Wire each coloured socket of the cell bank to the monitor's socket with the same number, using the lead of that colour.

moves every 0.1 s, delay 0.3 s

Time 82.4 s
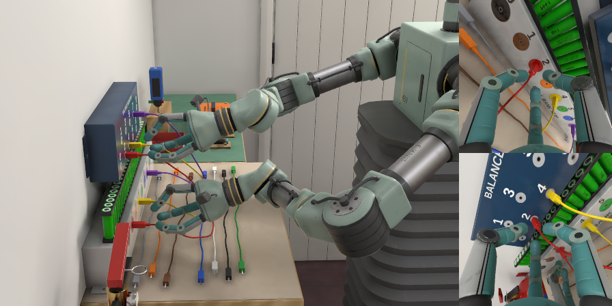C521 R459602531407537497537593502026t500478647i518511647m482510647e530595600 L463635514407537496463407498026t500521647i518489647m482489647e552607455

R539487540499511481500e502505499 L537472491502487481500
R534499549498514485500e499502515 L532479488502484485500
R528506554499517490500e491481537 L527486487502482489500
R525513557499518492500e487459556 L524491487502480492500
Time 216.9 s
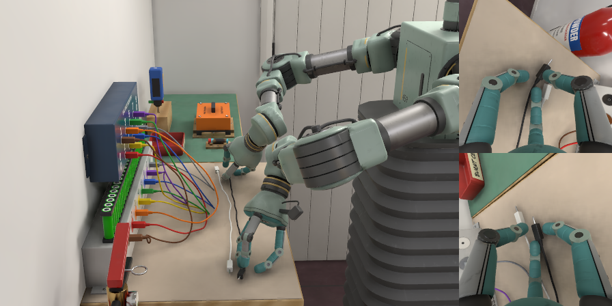C521 R498652608459574553545567441026t500479647i518510646m481510647e535589644 L509652490466575443462433436025t500521647i517490646m481491647e539582459

R496498499
Li502498500
L500499500m499498500
Rm499501500
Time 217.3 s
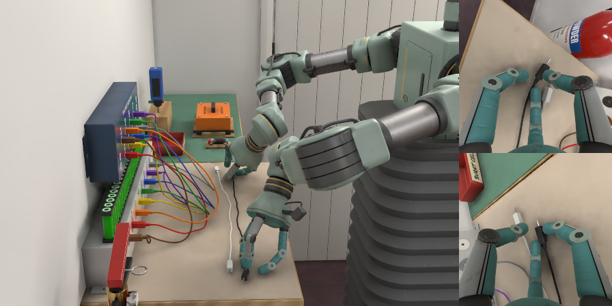C521 R498652608459574554545567441026t500479647i519510647m482510646e535589643 L509652489466575443462433436026t500521647i518490647m482490646e539581459

hold
Li500499501m498499501
R502498500500501500500
R501498500500503500500 L500499500
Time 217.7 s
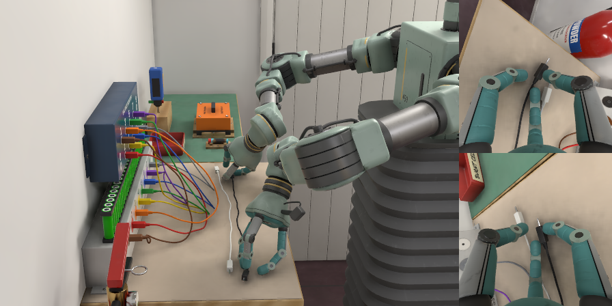C521 R498652608459574554545567441026t500479647i519510647m482511646e535589643 L509652489466575443462433436027t500521647i519489646m482489646e539581459

R501498500500504500500 L500499499
R501498500500505500500m500500501 L499499499500499500500
R501499501500505500500 L500499498i499498501
R501499501500505500500m500499500 Lm498499501
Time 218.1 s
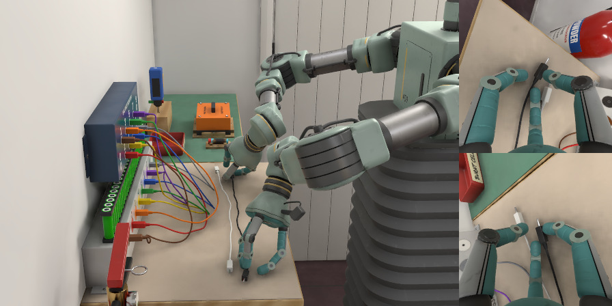C521 R498652608461574555543567440027t500479647i519510647m481511646e534588642 L508652489466575443462433436027t500521647i519489647m482489646e539581459

R501499500500505500500 L500499498500499500500
R501498500500505500500
R501498500500505500500 Li500498500m499499501
R501498500500505500500 L500499498500499500500
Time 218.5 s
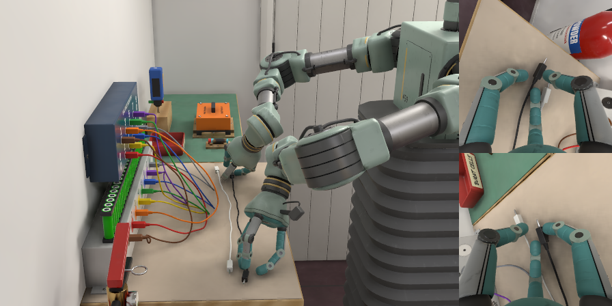C521 R498652608464574557540567437026t500479647i519510647m482510647e534587640 L508652489467575442462433436027t500521647i518489647m481489647e539581459

R501498500500505500500
R501498499500505500500 L499499498500498501500i501499500
R502499499500505500500
R502499499500505500500
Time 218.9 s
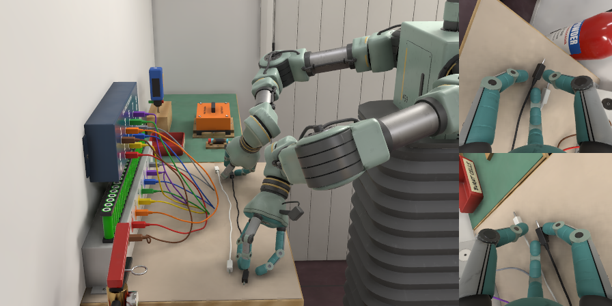C521 R498651608467574559536567435026t500479647i519510647m482510647e533586639 L508652488467575442463434435027t500521647i518489647m481489647e540581459

R502499500500505500500 L500499499500499500500
R501498500500505500500 L500499498m500499500
R501498500500505500500 L500499498500499500500
R501498499500505500500 L500499498500499500500i501500500
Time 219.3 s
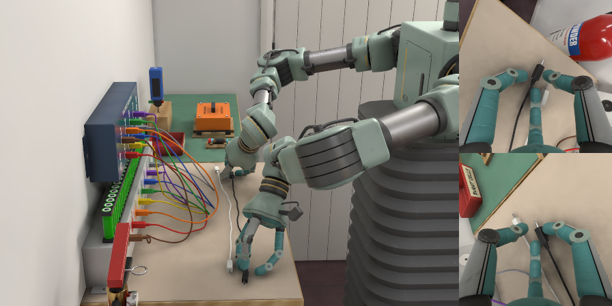C521 R498652608471574561532567433026t500479647i519510647m482510647e532585637 L507652488468575442464433435027t500521647i518489647m481489647e539581459

R502498499500505500500 L500499499500499500500
R502498499500505500500 L500499499500499500500
R502498499500505500500 L500499499500499500500m499500501
R502499499500505500500 L500499498500499500500
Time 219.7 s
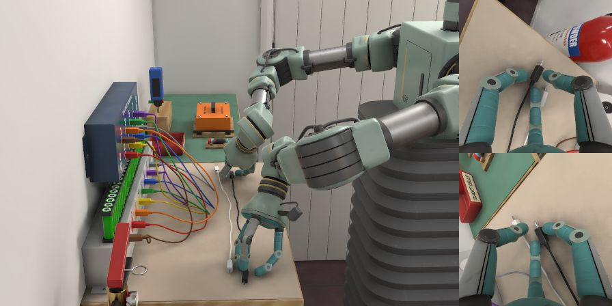C521 R498651608474574562529567432026t500479647i519510647m482510647e531584635 L507652487469575441465433434027t500521647i519489646m482489647e540581459

R502499499500505500500 L500499497500499500500
R502499499500505501500 L500499496
R502499498500504501500 L499499493500499500500m500499500
R502500498t500504500i496498500m504498500 L499500491t500495500i497502500m505502500
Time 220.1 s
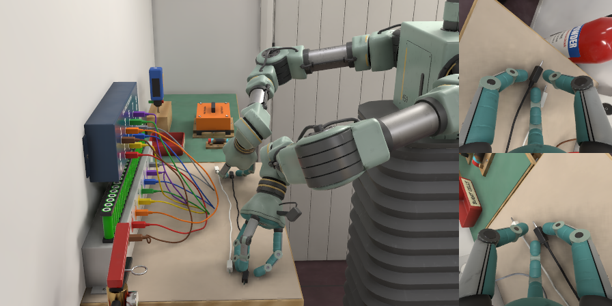C521 R499651608479574564524567430026t500479647i519510647m482510647e530583634 L507652487469575441466434434027t500521647i519489646m481490647e540581458

R502501499t500505500 L499502492i496502500
R501502500t500505500i495498500m504498500 L500503495t500495500i496502500
R501502500t500503499i496498498m504498498 L501503498t500498499i499500500m502501499
Rt500507497i491495496m509495496 Lt500495498i495502498m506503497
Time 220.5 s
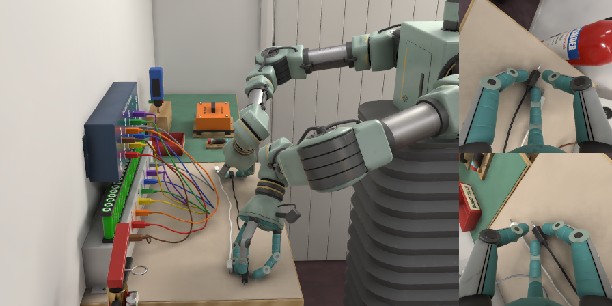C521 R499652607480574564522567429021t500482647i516509647m484509647e530582632 L506652484470575441466434433021t500518647i517491646m484492647e541581456

Rt500510495i487493493m513493493 Lt500499500i498500501m501499500
Rt500506498i491495496m509495496 Lt500497501i501498502m499498501
Rt500504498i490496495m511496495 Lt500497501i502497501
Ri488496494m512496494 Lt500498500i500498501m500498501
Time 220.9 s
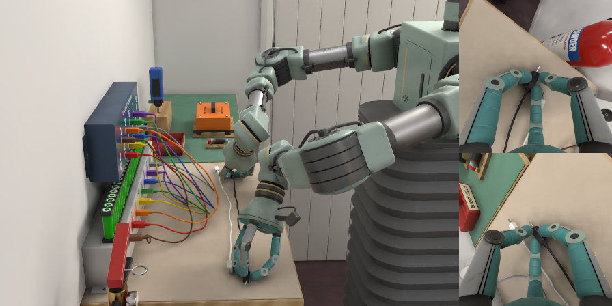C521 R499653607480574564522567429008t500490644i512505645m488505645e530583632 L506653484470575441466434433012t500513646i514494645m488494645e541582456

Lt500498498i496501499m504501499
Ri488497494 Lt500495496i491503496m509503496
Lt500492495i487506493m513506493
Rm512497494 L501499500
